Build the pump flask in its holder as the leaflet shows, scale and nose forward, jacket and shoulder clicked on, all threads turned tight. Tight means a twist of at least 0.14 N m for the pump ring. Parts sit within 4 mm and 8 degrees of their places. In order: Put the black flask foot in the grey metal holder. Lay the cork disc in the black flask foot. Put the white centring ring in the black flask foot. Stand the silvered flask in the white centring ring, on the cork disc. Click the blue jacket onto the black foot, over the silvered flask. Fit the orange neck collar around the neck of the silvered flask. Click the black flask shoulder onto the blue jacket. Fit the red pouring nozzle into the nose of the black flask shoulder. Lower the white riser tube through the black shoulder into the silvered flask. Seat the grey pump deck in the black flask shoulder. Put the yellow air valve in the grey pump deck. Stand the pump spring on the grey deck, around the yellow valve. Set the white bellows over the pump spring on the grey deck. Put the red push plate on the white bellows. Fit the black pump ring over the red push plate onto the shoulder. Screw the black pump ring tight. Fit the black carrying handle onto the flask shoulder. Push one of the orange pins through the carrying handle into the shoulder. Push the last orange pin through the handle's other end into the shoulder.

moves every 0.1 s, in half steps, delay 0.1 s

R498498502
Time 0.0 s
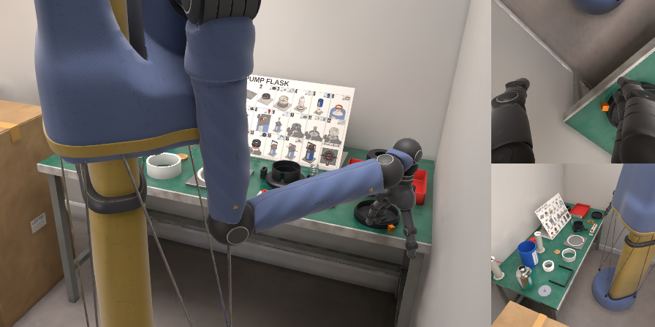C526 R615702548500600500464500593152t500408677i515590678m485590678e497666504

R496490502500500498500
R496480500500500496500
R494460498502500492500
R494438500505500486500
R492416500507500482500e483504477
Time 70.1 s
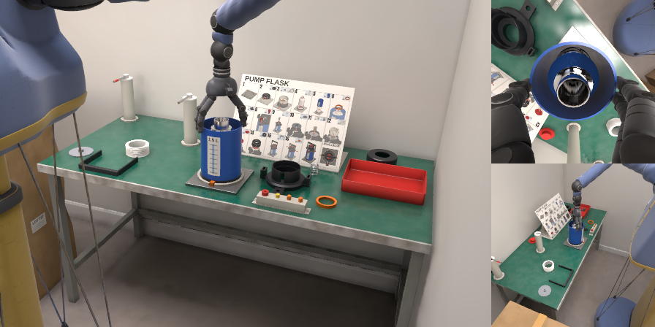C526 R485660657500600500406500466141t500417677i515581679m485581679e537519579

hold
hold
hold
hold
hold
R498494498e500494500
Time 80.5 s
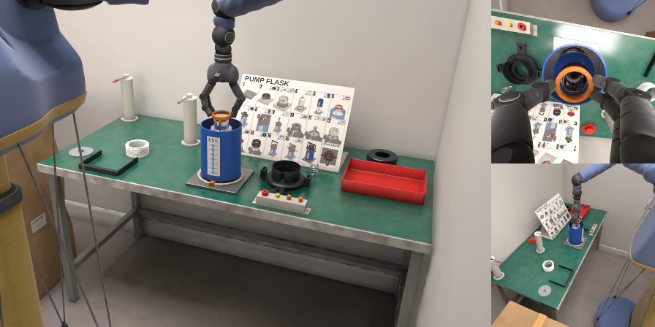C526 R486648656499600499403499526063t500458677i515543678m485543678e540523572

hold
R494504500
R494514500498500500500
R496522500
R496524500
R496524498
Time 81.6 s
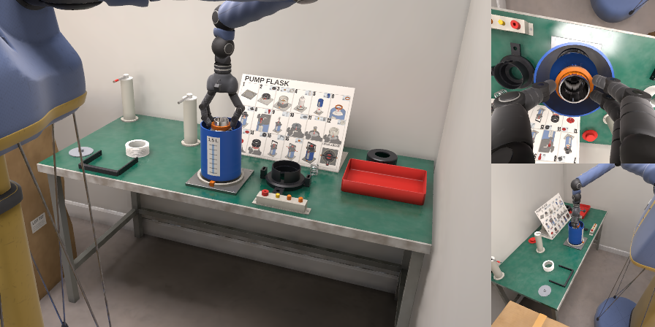C526 R486658656499600498403499526063t500458677i515543678m485543678e539529574

R498498498
hold
Rt500509498i500491498m500493499
Rt500503500i500497500m500498500
R498498500500500500500t500499500i500501500m500501500
Rt500498500i500502500m500502500
Rt500497500i500503500m500503500
Rt500496500i500504500m500504500
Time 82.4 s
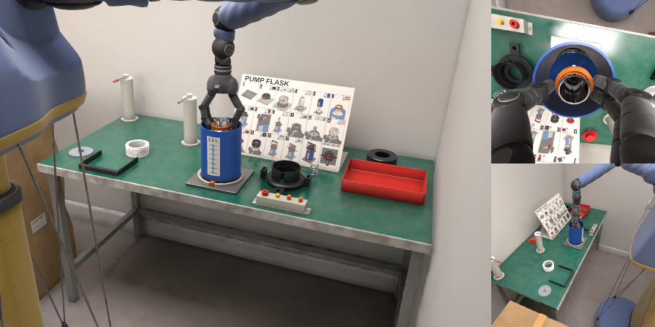C526 R486658657499600499403499526066t500456677i515545678m485544678e539529574

Rt500493500i500506500m500506500
Rt500495500i500503500m500504500
Rm500502500
hold
R496494498
R496484498
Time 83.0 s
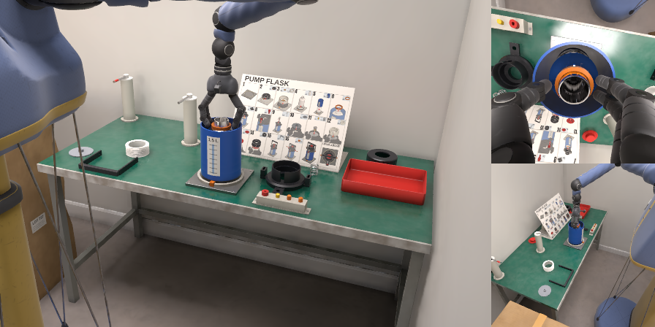C526 R486658657499600499403499526078t500449677i515550678m485550678e539529574

R498470498e502484496
R506448498e507472486
R520432497500498500500t500496500i500504500m500504500e507468476
R552446493500492500500t500487500i500512500m500512500e512478461
R585472490500488500500t500481500i500518500m500518500e515490451
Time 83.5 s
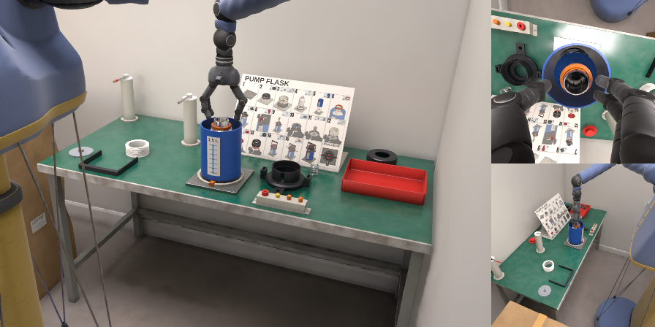C526 R488649656499600499403499526080t500448677i515550678m485550678e541524571

R605492490500488498500e515496451
R607498490500488498500e512500455
R603508489500486498500m500503500e510500462
R595522489500488498500
R581546492502490498500i500501500
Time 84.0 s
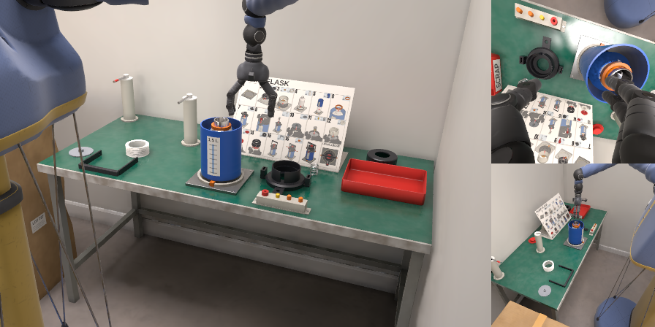C526 R514647654499600499401499514116t500430677i515568678m485568678e544522558

R565572491502492498500
R556586493502494498500
R552590493502494498500e497538512
R548592493502494496500e495538516
R546590494502494496500e493538522
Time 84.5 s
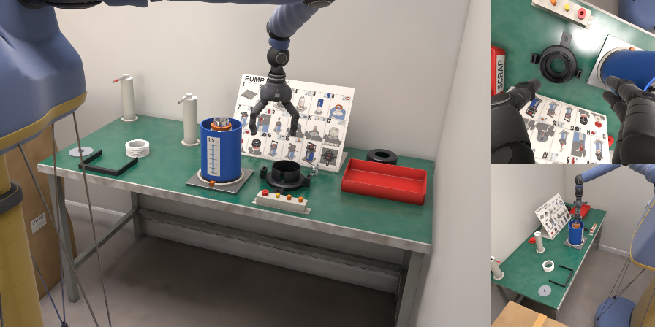C526 R533666652498600499400498506117t500430677i515568678m485569678e545529557

R542584494502494498500e493544522
R538574494502494498500e493542520
R526554495e493530512
R514530497502498498500
R504510498
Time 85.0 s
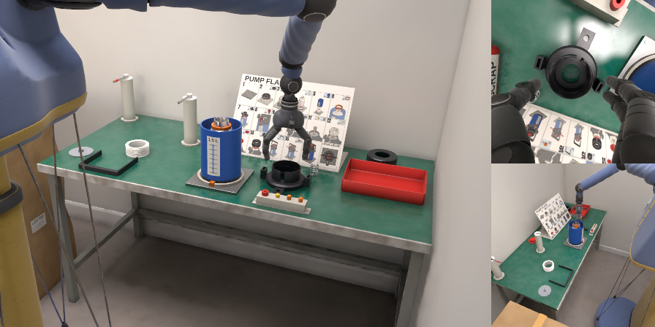C526 R545687651499600499400499501117t500430677i515568678m485569678e543538562

R498502498
R498496500
hold
R498498498
R498504498
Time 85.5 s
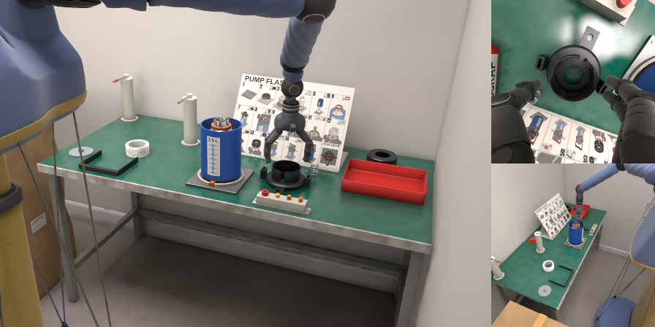C526 R546689651500600500400500500117t500430677i515568678m485569678e543539562

R498514500
R496528500
R496536498
R496532496
R498520500t500505500i500497500m500496500
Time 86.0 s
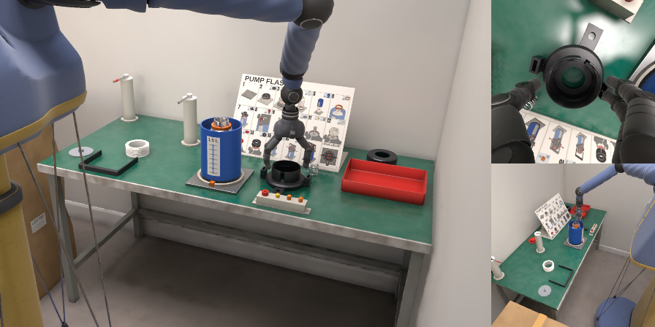C526 R546696651500600499400500500117t500430677i515568678m485569678e542542564

R498510500t500513500i500489500m500488500
R496504498i500489500m500488500
Ri500489500m500488500
R498498498t500499500i500498500m500496500
Rt500513500i500489500m500488500
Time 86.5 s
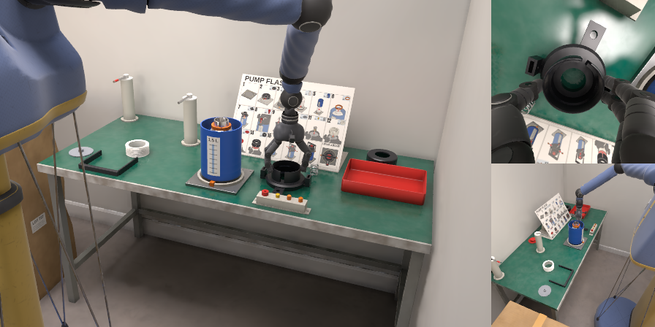C526 R546699651500600500400500500101t500437677i515560678m485561678e541544565

Rt500526499i500481500m500480500
R498498500t500530498i500478499m500477499
Rt500533497i500474498m500472498
R498496500
R498486500
R496470500
R488440499
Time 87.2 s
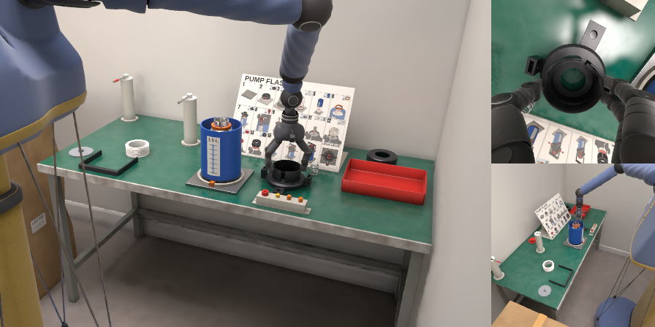C526 R546698651500600500400500500099t500438677i515558678m485559678e541544565

R480416499e509460482
R474400501e509452478
R466394502e507454480
R464392502e507462484
R464392504e505458486
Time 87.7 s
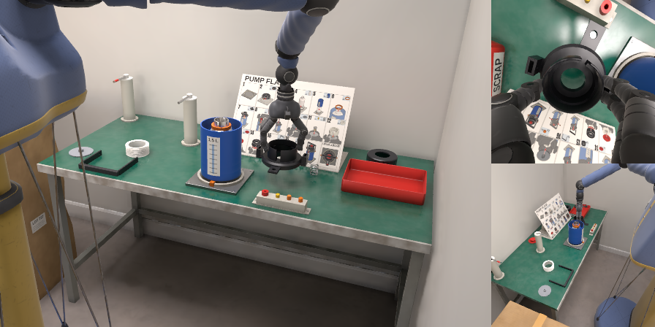C526 R540675651500600501400500500099t500438677i515558678m485559678e544533558

R464396502498498502500e505462488
R464392504e503458490
R456396504
R448400503498500500500
R436410505
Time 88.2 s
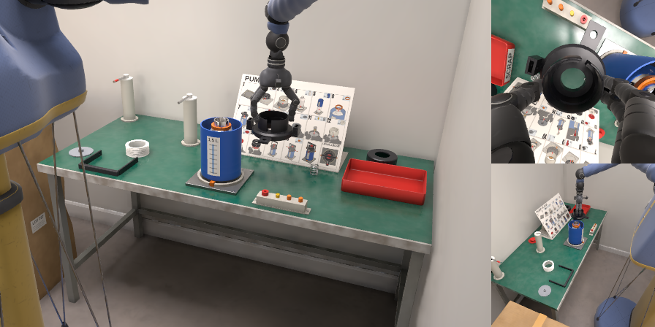C526 R530648652500600501400500499099t500438677i515558678m485559678e546522553

R421424508
R405448509e492478530
R393466510498498502500e488472545
R387482510e483466557
R389490510e483476557
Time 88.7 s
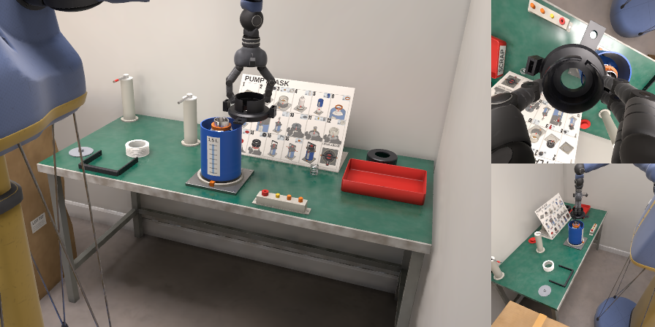C526 R507633654500600500400500499099t500438677i515558678m485559678e544515557

R397498509e483496555
R410502505e485504547
R440510503
R472514501
R490508499500498502500
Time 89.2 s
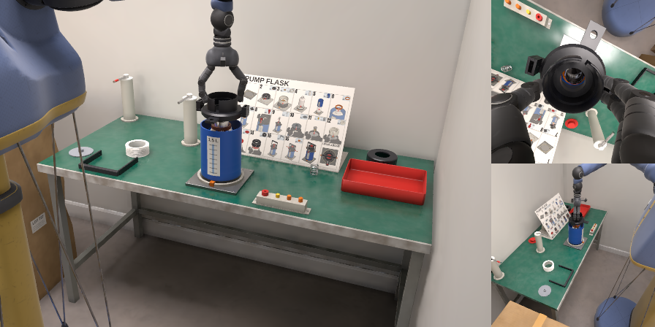C526 R486635656500600500400500499099t500438677i515558678m485559678e540512571

R496500498
hold
hold
R496506500
R496516500
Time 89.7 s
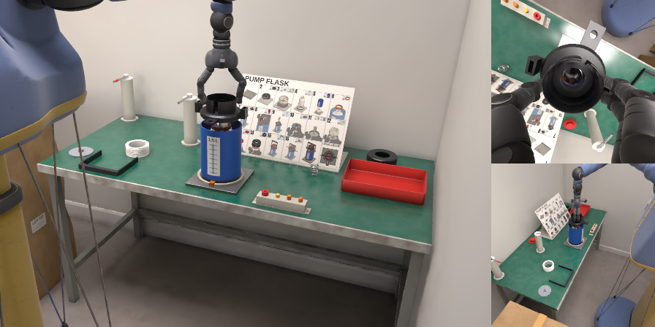C526 R485636656500600500400500498099t500438677i515558678m485559678e540512572

R496524500
R496526500502500498500
R498526498
R496524498
R496520498
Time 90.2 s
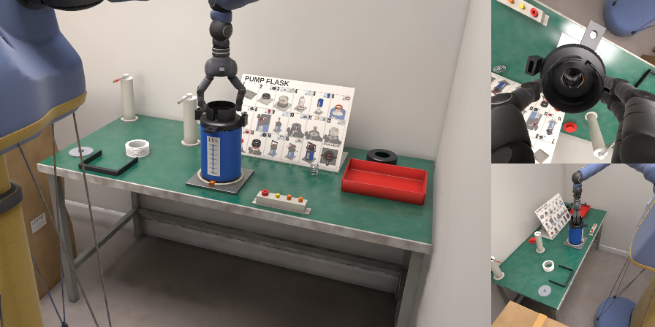C526 R485644656500600500400500498099t500438677i515558678m485559678e539516573

R498514500e498504506
R498518500e498508506
R498522498
R498516498
R498508498
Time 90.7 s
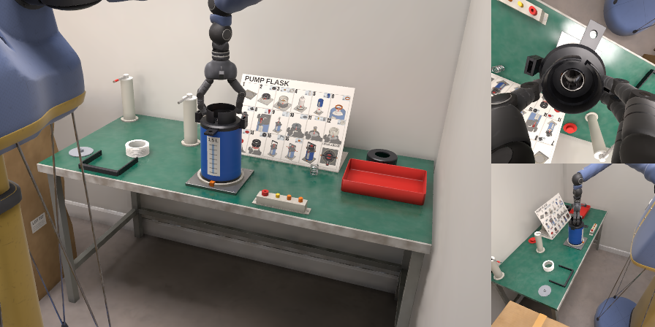C526 R485646656501600501400501498098t500437677i515558678m485559678e539517574

R498500498
R496490498
R496486498
R496482500
hold
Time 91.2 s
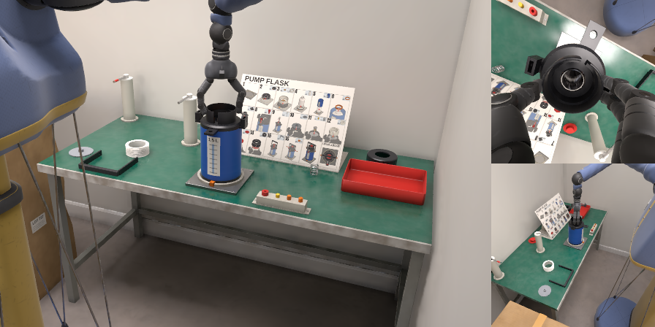C526 R485645656500600500400500498099t500437677i515558678m485559678e539517574

R496484498
hold
hold
hold
hold
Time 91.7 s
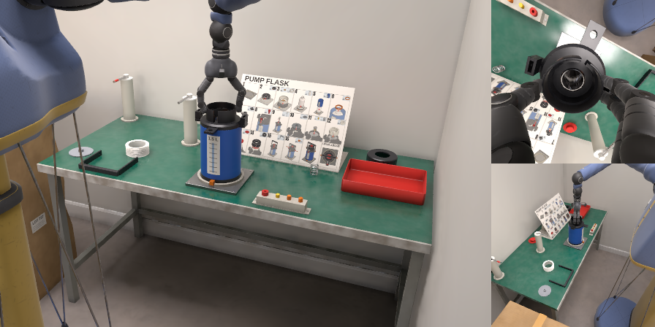C526 R485644656500600500400500498099t500437677i515558678m485559678e539517573

hold
hold
hold
hold
hold
R496494500
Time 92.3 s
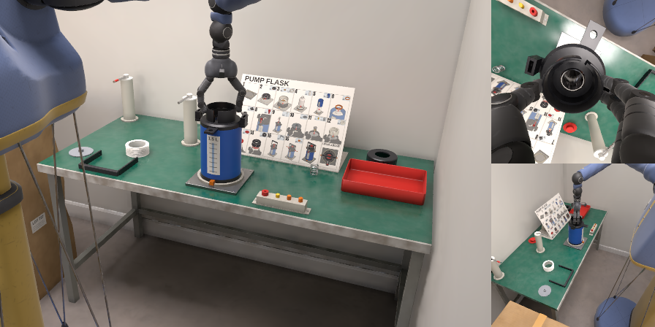C526 R485644656500600500400500498099t500437677i515558678m485559678e539517573

R496498500
R498500498
R498498498t500525499i500481499m500480499
R498496498t500508500i500493500m500493500
Rt500499500i500501500m500501500
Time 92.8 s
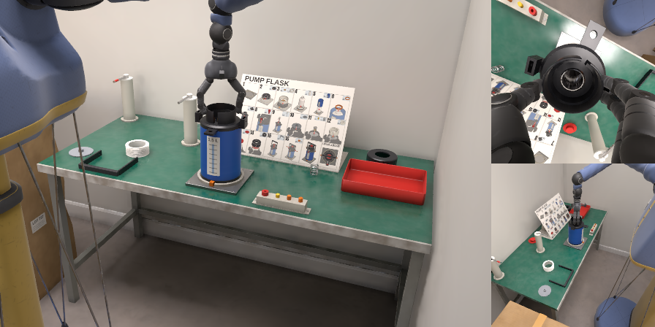C526 R485645656500600500400500498099t500437677i515558678m485559678e539517573

Rt500498500i500502500m500502500
Rt500497500i500503500m500503500
Rt500496500i500503500m500503500
Rt500493500i500509500m500508500
Rt500495500i500507500m500506500
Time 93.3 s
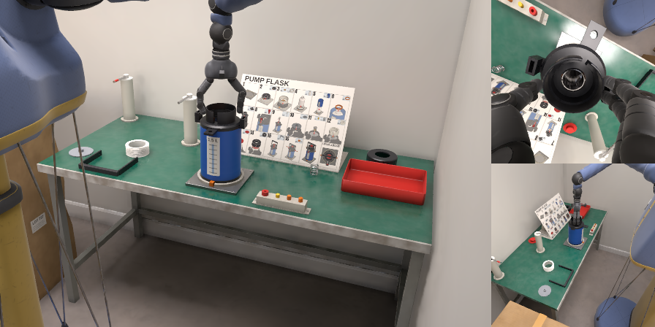C526 R485645656500600500400500498108t500433677i515563678m485564678e539517573

Rt500498500
hold
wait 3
R496486498
R498470498
R502448494e503476484
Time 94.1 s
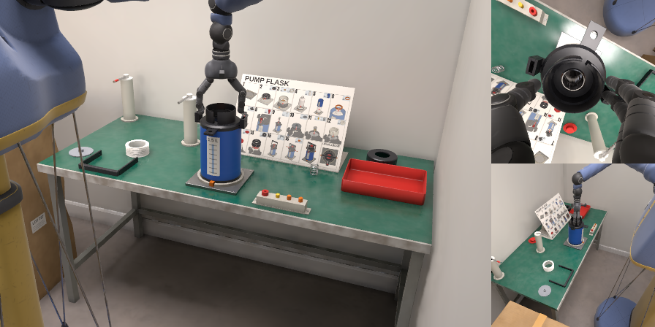C526 R485645656500600500400500498117t500429677i515569678m485569678e539517573

R511436483500496500500t500507500i500496500m500495500e508470468
R532450458498488500500t500515500i500488500m500488500e517480441
R556474435498482500500t500513500m500488500e525496413
R566498421500480500500t500507500i500488500m500488500e525510399
R568512422500480500500t500502500i500488500m500488500
